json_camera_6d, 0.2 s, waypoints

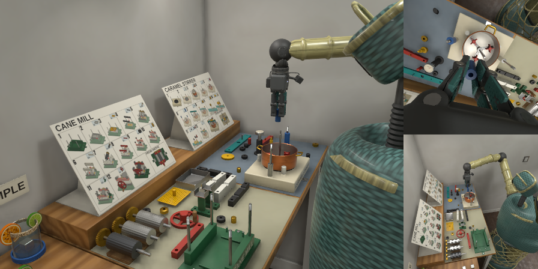R 300 -91 1327, 3 94 34, -40 32 -86, 17. Base. Camera 632, -3 -94 -34
{"arm": {"position": [0.300, -0.091, 1.327], "rotation": [0.915, 0.109, -0.387, -0.401, 0.324, -0.857], "gripper": 0.017}, "base": [0.000, 0.000, 0.000]}

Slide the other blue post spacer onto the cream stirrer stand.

{"arm": {"position": [0.281, -0.073, 1.280], "rotation": [0.916, 0.108, -0.387, -0.400, 0.318, -0.860], "gripper": 0.012}, "base": [0.000, 0.000, 0.000]}
